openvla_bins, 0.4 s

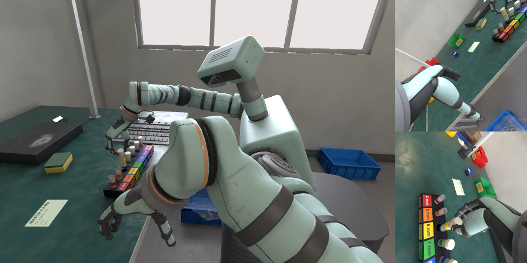R -259 64 718, 0 83 56, -84 30 -45, 14, tips 13 26 104, 20 53 105, 5 52 105. L -91 166 343, -1 90 44, 98 10 -17, 81, tips 13 10 103, 18 -89 104, 3 -90 105. Base. Camera 494, 1 -90 -44

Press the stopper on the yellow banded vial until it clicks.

124 126 131 105 141 108 0 128 128 128 128 128 128 128 128 128 128 128 128 128 128 128 255 128 128 128 128 128 128 128 128 128 128 128 128
